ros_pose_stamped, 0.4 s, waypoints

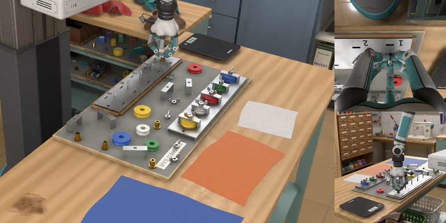R 374 217 56, 0 0 -100, 72 69 0, 15, tips 0 -16 143, 14 -4 143, 9 12 143, -9 12 143, -14 -5 144. Camera 1429 -1388 997, -45 72 -53, 82 57 7
pose: {position: {x: 0.3740, y: 0.2173, z: 0.0558}, orientation: {x: -0.394, y: -0.919, z: 0.000, w: 0.001}}
gripper: {position: 0.0146}
thumb: {thumb_x: 0.0000, thumb_y: -0.0161, thumb_z: 0.1432}
index: {index_x: 0.0142, index_y: -0.0044, index_z: 0.1433}
middle: {middle_x: 0.0088, middle_y: 0.0118, middle_z: 0.1428}
ring: {ring_x: -0.0090, ring_y: 0.0121, ring_z: 0.1429}
little: {little_x: -0.0144, little_y: -0.0046, little_z: 0.1435}

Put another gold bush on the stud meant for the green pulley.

pose: {position: {x: 0.4004, y: 0.1765, z: 0.0913}, orientation: {x: -0.402, y: -0.915, z: 0.000, w: 0.000}}
gripper: {position: 0.0246}
thumb: {thumb_x: 0.0000, thumb_y: -0.0213, thumb_z: 0.1463}
index: {index_x: 0.0200, index_y: -0.0065, index_z: 0.1459}
middle: {middle_x: 0.0124, middle_y: 0.0170, middle_z: 0.1459}
ring: {ring_x: -0.0121, ring_y: 0.0170, ring_z: 0.1459}
little: {little_x: -0.0199, little_y: -0.0066, little_z: 0.1461}
